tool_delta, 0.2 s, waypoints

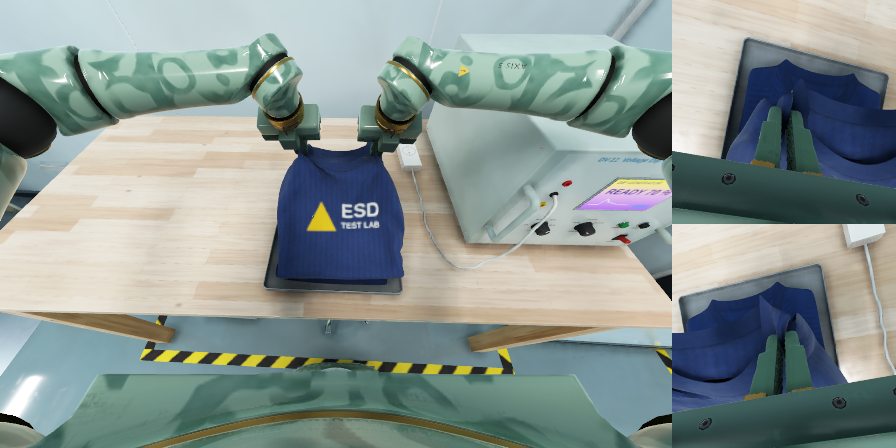R 94 328 431, -5 90 44, 100 6 -1, 5. L -81 329 439, 6 90 43, 100 -4 -4, 7. Base. Head 0 56. Camera 535, 0 82 57, 100 0 0

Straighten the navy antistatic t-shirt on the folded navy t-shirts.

R503501519500499500499 L504500519499499500499 B500500500
